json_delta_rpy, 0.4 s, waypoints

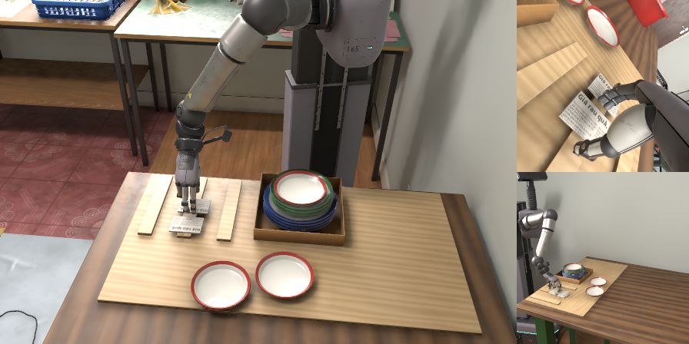R 367 -460 38, 0 0 -100, 97 -26 0, 60, tips 13 3 105, 20 76 105, 5 75 105, -8 34 55. Base. Camera 1228 -450 796, -77 13 -62, 16 99 1

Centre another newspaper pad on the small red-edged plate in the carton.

{"arm": {"position": {"x": -7.9, "y": 2.8, "z": -9.2}, "rotation": {"roll": -0.1, "pitch": -0.1, "yaw": 0.0}, "thumb": {"thumb_x": 0.1, "thumb_y": -0.2, "thumb_z": -0.1}, "index": {"index_x": -0.1, "index_y": 0.4, "index_z": -0.2}, "middle": {"middle_x": 0.0, "middle_y": 0.2, "middle_z": 0.0}, "ring": {"ring_x": 0.0, "ring_y": 0.0, "ring_z": -0.7}}, "base": {"forward": 0.1, "left": 0.0, "turn_left": 0.0}}
